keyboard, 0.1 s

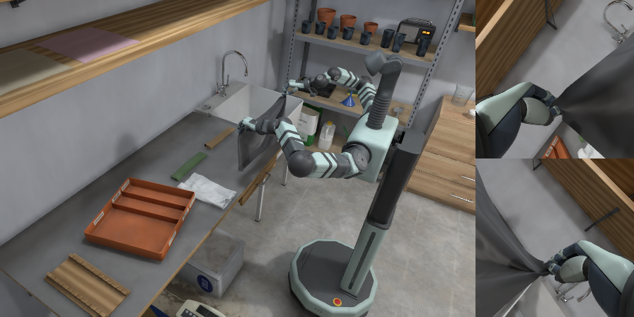R 284 844 1632, -51 85 12, -83 -53 20, 0, tips 15 45 100, 18 49 106, 5 42 104, -10 40 103. L 54 848 1271, -40 85 33, 64 52 -56, 0, tips 12 -44 100, 18 -47 105, 4 -47 104, -11 -43 102. Base. Camera 2039, 2 62 78, 100 -3 0

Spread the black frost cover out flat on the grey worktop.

-
